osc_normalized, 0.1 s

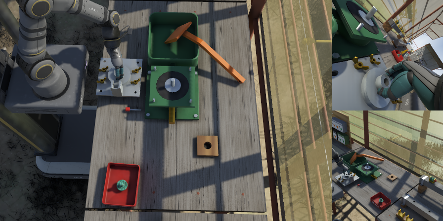R 323 62 81, -10 -15 -98, 26 -96 12, 30, tips 13 20 104, 17 63 106, 3 62 105. Base. Camera 531 -585 1224, -1 39 -92, 100 2 0

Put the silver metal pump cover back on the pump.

[0.010, -0.004, 0.119, 0.000, 0.000, 0.000, 0.61, 0.000, 0.000, 0.000, 0.000, 0.000, 0.000, 0.000, 0.000, 0.000, 0.000, 0.000, 0.000]
